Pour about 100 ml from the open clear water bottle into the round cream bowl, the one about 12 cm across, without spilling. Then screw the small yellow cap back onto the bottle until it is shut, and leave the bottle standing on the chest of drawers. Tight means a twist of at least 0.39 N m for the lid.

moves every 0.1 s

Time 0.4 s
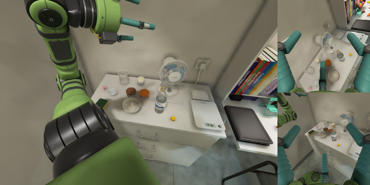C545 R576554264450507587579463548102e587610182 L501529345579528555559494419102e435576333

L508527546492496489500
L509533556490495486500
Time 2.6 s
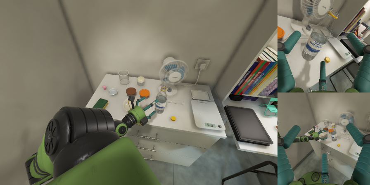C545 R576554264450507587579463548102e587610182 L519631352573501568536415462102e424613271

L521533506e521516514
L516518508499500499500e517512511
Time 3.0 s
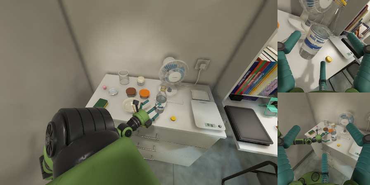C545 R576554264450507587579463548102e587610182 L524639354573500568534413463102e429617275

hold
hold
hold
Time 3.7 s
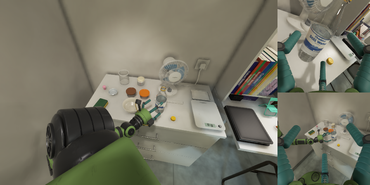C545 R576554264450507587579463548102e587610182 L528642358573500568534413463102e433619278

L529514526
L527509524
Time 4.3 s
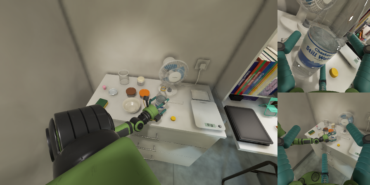C545 R576554264450507587579463548102e587610182 L538645367573500568534413463102e444623287

L502500501
L500500500500500500479
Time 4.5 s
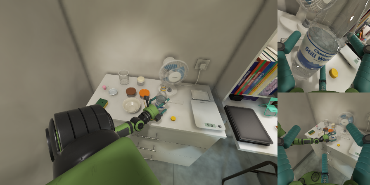C545 R576554264450507587579463548102e587610182 L539645367573500568534413463102e445624287

hold
hold
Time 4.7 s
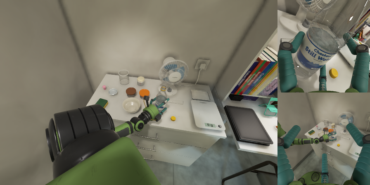C545 R576554264450507587579463548102e587610182 L539645367573500568534413463086e445624287

hold
L500499500
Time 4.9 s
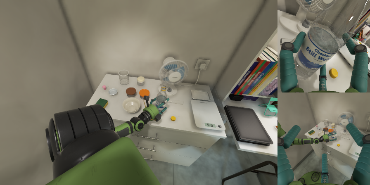C545 R576554264450507587579463548102e587610182 L539645367573500568534413463085e445624287

L499491500499500499500
L498484499496500497495
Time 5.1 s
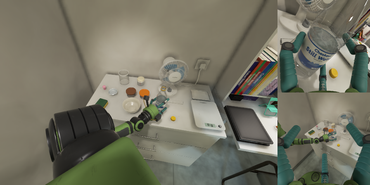C546 R576554264450507587579463548102e587610182 L538645367573500568534413464085e445624286

L494479496492500492500
L491482492488500488500e489497489
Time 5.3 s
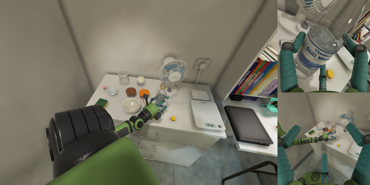C546 R576554264450507587579463548102e587610182 L538641366573501568530410468085e444624284

L487487488485500485500e483494491
L484492486483500484500e480491493
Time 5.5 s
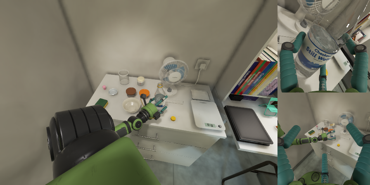C545 R576554264450507587579463548102e587610182 L535640364573500568522405476085e442623283

L482495485482500483500e477489495
L481497484482500483500e475487497
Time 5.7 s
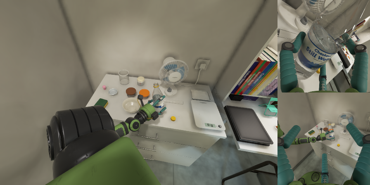C546 R576554264450507587579463548102e587610182 L533639362573501568516403484085e438622281

L480498483482500483500e474485499
L479500482482500483500e474483500
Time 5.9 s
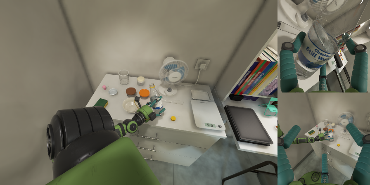C545 R576554264450507587579463548102e587610182 L529639359573501568504400496085e434619281

L478501482482500483500e474481502
L478503482483500483500e475481504
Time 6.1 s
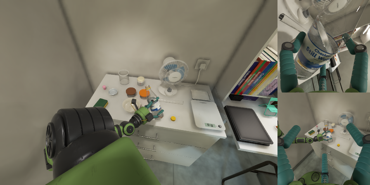C545 R576554264450507587579463548102e587610182 L526639356573500568494400507085e430616281

L479504482483500483500e477481505
L480505482483500483500e480482505
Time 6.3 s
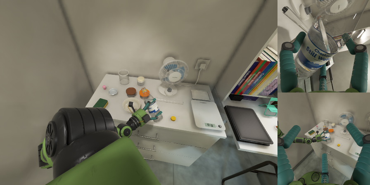C545 R576554264450507587579463548102e587610182 L523640354573500568487402514085e426613282

L481507484482500483500e483483506
L483509485482500483500e486485507
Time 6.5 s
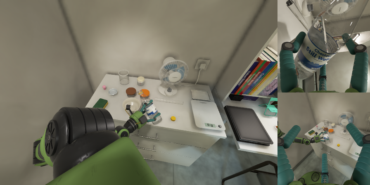C545 R576554264450507587579463548102e587610182 L519641351573500568476406526085e423610282

L485510487482500484500e489488508
L488511490482500484500e492490508
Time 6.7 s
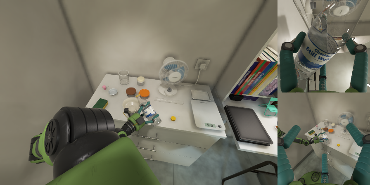C545 R576554264450507587579463548102e587610182 L517643348573500568468412535085e421608284

L491511493482500484500e496494508
L494511495482500484500e499496508
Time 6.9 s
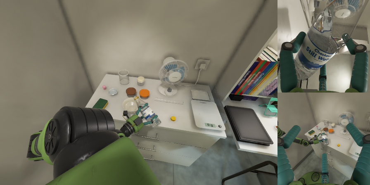C545 R576554264450507587579463548102e587610182 L515645347573500568460419543085e420607285

L497510497485500486500e501499508
L499508499488500488500e502500507
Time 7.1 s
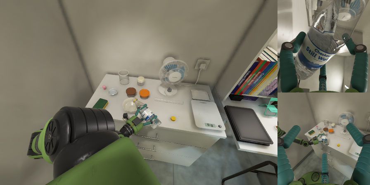C545 R576554264450507587579463548102e587610182 L515646347573500568454427550085e420606286

L500505500492500493500e502501504
Le501500502
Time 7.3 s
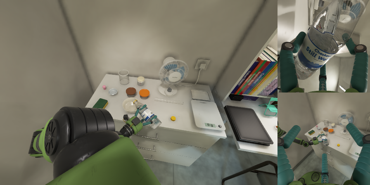C546 R576554264450507587579463548102e587610182 L515647347573500568451431553085e420606287

hold
hold
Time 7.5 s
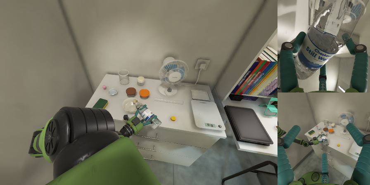C545 R576554264450507587579463548102e587610182 L515647347573501568451432554085e420606287

hold
L500499500500500499500
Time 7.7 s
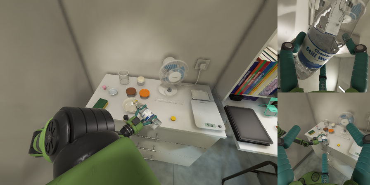C545 R576554264450507587579463548102e587610182 L515647347573501568451432554085e420606287

hold
hold
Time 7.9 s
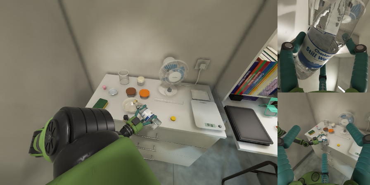C546 R576554264450507587579463548102e587610182 L515647347573500568450432554085e420606287

hold
L500499499
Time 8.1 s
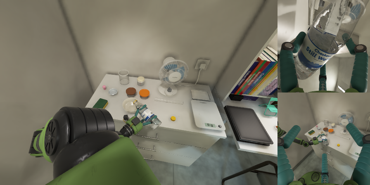C545 R576554264450507587579463548102e587610182 L515647347573500568450432554085e420606288

hold
hold
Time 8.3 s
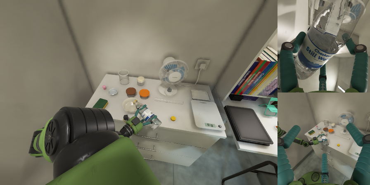C546 R576554264450507587579463548102e587610182 L515647347573500568450432554085e420606288

hold
hold
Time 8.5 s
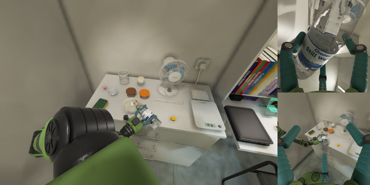C545 R576554264450507587579463548102e587610182 L515647347573500568450432554085e420606287

hold
hold
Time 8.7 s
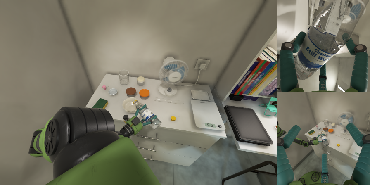C545 R576554264450507587579463548102e587610182 L515647347573500568450432554085e420606287

hold
hold
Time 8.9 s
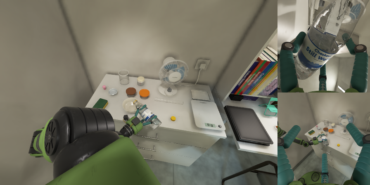C545 R576554264450507587579463548102e587610182 L515647347573500568450432554085e420606287

L500496500497500497500
L500493500494500494500
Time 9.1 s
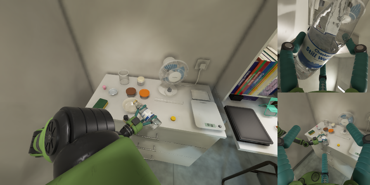C545 R576554264450507587579463548102e587610182 L515647347573500568450433554085e420606287

L499491501493500493500
L499492500494500495500
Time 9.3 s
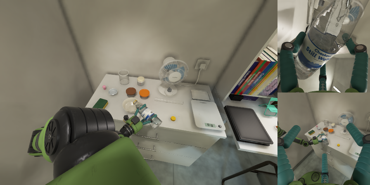C545 R576554264450507587579463548102e587610182 L515646347573500568447437557085e420606288

L499494500496500496500
L500495500497500497500
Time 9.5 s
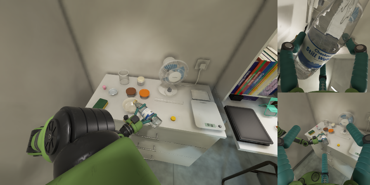C545 R576554264450507587579463548102e587610182 L515645347573500568446440559085e419605288

L500495500497500497500
L500495500
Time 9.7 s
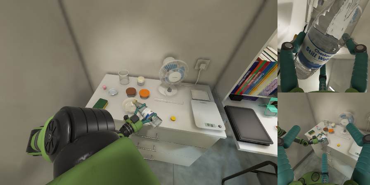C546 R576554264450507587579463548102e587610182 L515644347573500568445442560085e419605288

L500496500498500498500
hold
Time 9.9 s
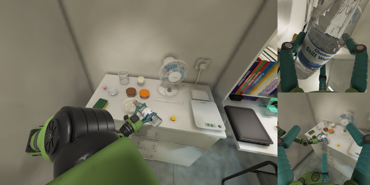C546 R576554264450507587579463548102e587610182 L515644347573500568444443560085e418604288

L500498500
L500498500499500499500
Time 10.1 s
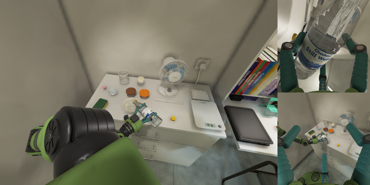C545 R576554264450507587579463548102e587610182 L515643347573500568444444561085e418604288

hold
L500498500499500499500
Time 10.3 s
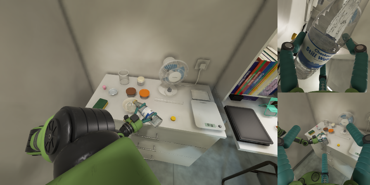C545 R576554264450507587579463548102e587610182 L515643347573500568444444561085e418604288

L499498500
L499498500499500499500
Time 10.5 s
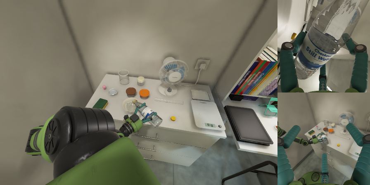C545 R576554264450507587579463548102e587610182 L515643347573500568443445561085e418604288

L499498500
L500498500499500499500
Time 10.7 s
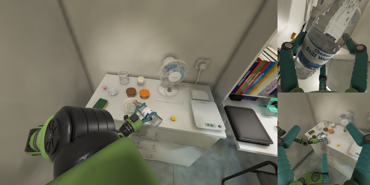C545 R576554264450507587579463548102e587610182 L515643347573500568443446562085e418604288

hold
L500498500499500499500
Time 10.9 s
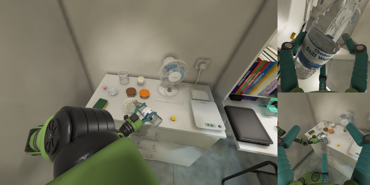C545 R576554264450507587579463548102e587610182 L515643347573500568443446562085e418604288

L500498500
hold
